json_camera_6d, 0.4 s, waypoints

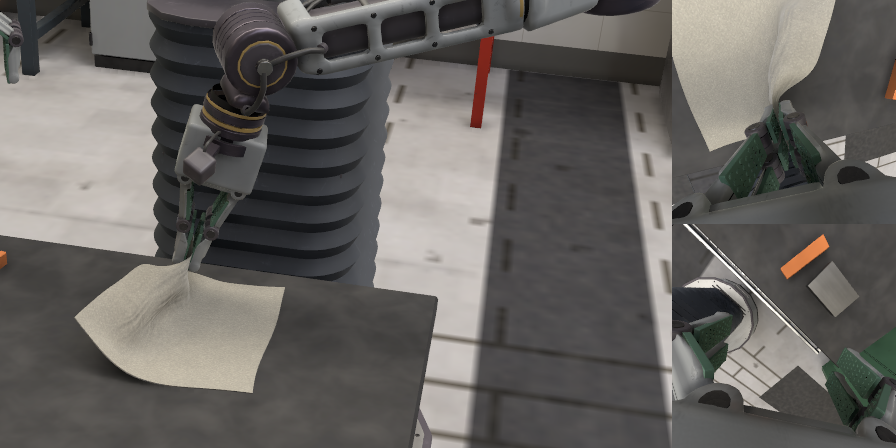R -423 -160 1236, -6 88 47, -95 10 -30, 112. L -155 22 1193, -33 84 44, -94 -28 -18, 3. Camera 650, 6 -88 -47
{"right": {"position": [-0.423, -0.160, 1.236], "rotation": [0.312, 0.463, -0.830, -0.948, 0.101, -0.300], "gripper": 0.112}, "left": {"position": [-0.155, 0.022, 1.193], "rotation": [0.031, 0.471, -0.881, -0.944, -0.276, -0.181], "gripper": 0.003}}

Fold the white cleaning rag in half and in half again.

{"right": {"position": [-0.422, -0.160, 1.236], "rotation": [0.312, 0.464, -0.829, -0.948, 0.100, -0.301], "gripper": 0.112}, "left": {"position": [-0.118, 0.048, 1.209], "rotation": [0.053, 0.474, -0.879, -0.883, -0.389, -0.263], "gripper": 0.005}}
